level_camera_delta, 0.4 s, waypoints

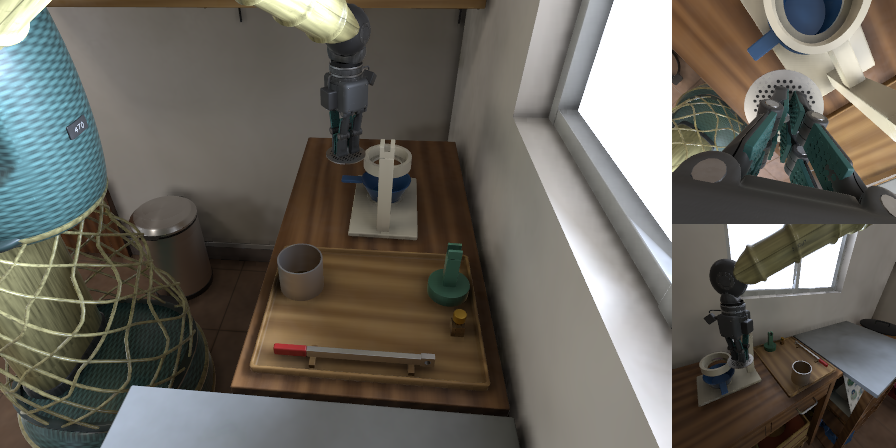R 11 471 858, -1 100 -1, 52 0 -85, 5. Base. Camera 655, -1 62 78, 100 2 0

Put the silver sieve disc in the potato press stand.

R590501555500488499495 B500500500
